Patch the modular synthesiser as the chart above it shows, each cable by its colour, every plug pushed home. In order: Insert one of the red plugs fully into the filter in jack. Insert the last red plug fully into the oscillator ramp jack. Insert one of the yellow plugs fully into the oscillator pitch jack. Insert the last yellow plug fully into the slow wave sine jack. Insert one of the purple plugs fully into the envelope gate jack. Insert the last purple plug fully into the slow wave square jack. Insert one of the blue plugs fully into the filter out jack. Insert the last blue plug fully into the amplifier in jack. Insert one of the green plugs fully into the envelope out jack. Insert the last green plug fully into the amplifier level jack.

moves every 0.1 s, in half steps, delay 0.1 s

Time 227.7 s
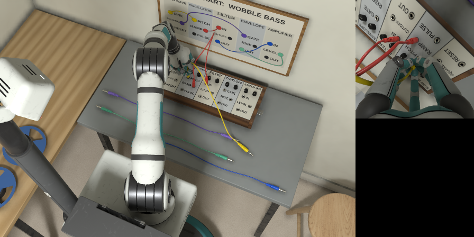C562 R492860502534594493429531564003t500488646i509494646m507507646r496506645l491496646e466739425

R506532493499500498500
hold
R506526493
R506518493
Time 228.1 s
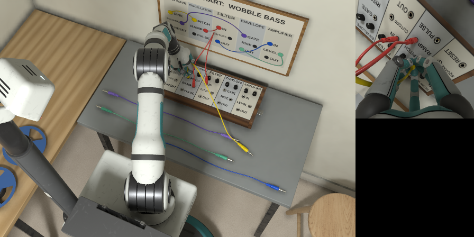C562 R492860502534594493429531564003t500488646i509493646m507507646r495505645l491496646e466740425

R506516493
hold
hold
R504506495501500498500t500536467i458517448m472464448r527464448l545516446
